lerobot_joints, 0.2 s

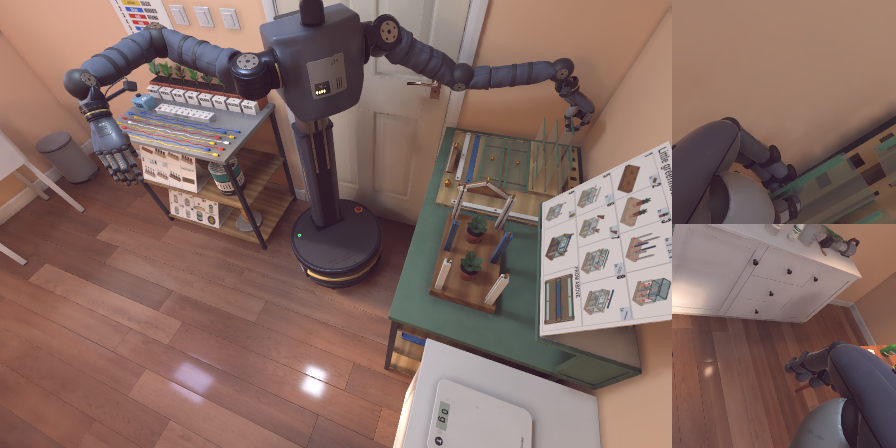R joints 75 144 -74 105 127 -65 -42, 160 -620 358, 0 0 -100, 100 0 0, 96, tips 15 -12 123, 21 106 124, 4 106 125, -13 107 122, -28 104 102. L joints 34 50 24 47 28 -62 -5, 506 770 152, 8 -1 -100, -74 -67 -5, 0, tips 15 -40 124, 23 -53 125, 6 -53 124, -10 -40 60, -21 -40 54. Torso joints 776. Base. Camera 1031 -376 913, -58 22 -79, 44 89 -8
{"right_j1.pos": 75.4, "right_j2.pos": 144.4, "right_j3.pos": -73.9, "right_j4.pos": 104.9, "right_j5.pos": 127.1, "right_j6.pos": -65.2, "right_j7.pos": -41.9, "right_grip.pos": 100, "right_thumb_x.pos": 15.0, "right_thumb_y.pos": -12.1, "right_thumb_z.pos": 123.0, "right_index_x.pos": 21.1, "right_index_y.pos": 105.7, "right_index_z.pos": 124.2, "right_middle_x.pos": 4.0, "right_middle_y.pos": 106.4, "right_middle_z.pos": 125.3, "right_ring_x.pos": -12.5, "right_ring_y.pos": 106.7, "right_ring_z.pos": 121.6, "right_little_x.pos": -28.2, "right_little_y.pos": 104.4, "right_little_z.pos": 102.2, "left_j1.pos": 33.5, "left_j2.pos": 50.4, "left_j3.pos": 24.2, "left_j4.pos": 47.0, "left_j5.pos": 28.5, "left_j6.pos": -61.9, "left_j7.pos": -4.8, "left_grip.pos": 0, "left_thumb_x.pos": 14.9, "left_thumb_y.pos": -39.8, "left_thumb_z.pos": 123.6, "left_index_x.pos": 23.3, "left_index_y.pos": -52.6, "left_index_z.pos": 125.5, "left_middle_x.pos": 5.7, "left_middle_y.pos": -52.9, "left_middle_z.pos": 124.5, "left_ring_x.pos": -9.6, "left_ring_y.pos": -40.0, "left_ring_z.pos": 60.4, "left_little_x.pos": -20.6, "left_little_y.pos": -40.0, "left_little_z.pos": 54.2, "t1.pos": 775.9, "forward.pos": 0.0, "left.pos": 0.0, "turn_left.pos": 0.0}

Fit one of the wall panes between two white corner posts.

{"right_j1.pos": 75.4, "right_j2.pos": 144.4, "right_j3.pos": -73.9, "right_j4.pos": 104.9, "right_j5.pos": 127.1, "right_j6.pos": -65.2, "right_j7.pos": -41.9, "right_grip.pos": 100, "right_thumb_x.pos": 14.9, "right_thumb_y.pos": -12.0, "right_thumb_z.pos": 123.1, "right_index_x.pos": 21.1, "right_index_y.pos": 105.6, "right_index_z.pos": 124.3, "right_middle_x.pos": 3.9, "right_middle_y.pos": 106.3, "right_middle_z.pos": 125.3, "right_ring_x.pos": -12.6, "right_ring_y.pos": 106.7, "right_ring_z.pos": 121.6, "right_little_x.pos": -28.2, "right_little_y.pos": 104.3, "right_little_z.pos": 102.2, "left_j1.pos": 33.8, "left_j2.pos": 50.7, "left_j3.pos": 24.1, "left_j4.pos": 47.6, "left_j5.pos": 28.5, "left_j6.pos": -62.7, "left_j7.pos": -4.6, "left_grip.pos": 0, "left_thumb_x.pos": 17.1, "left_thumb_y.pos": -56.4, "left_thumb_z.pos": 116.9, "left_index_x.pos": 21.1, "left_index_y.pos": -42.8, "left_index_z.pos": 121.6, "left_middle_x.pos": 5.3, "left_middle_y.pos": -45.3, "left_middle_z.pos": 120.5, "left_ring_x.pos": -9.6, "left_ring_y.pos": -40.5, "left_ring_z.pos": 57.6, "left_little_x.pos": -20.6, "left_little_y.pos": -39.8, "left_little_z.pos": 52.8, "t1.pos": 775.9, "forward.pos": 0.1, "left.pos": 0.0, "turn_left.pos": 0.0}
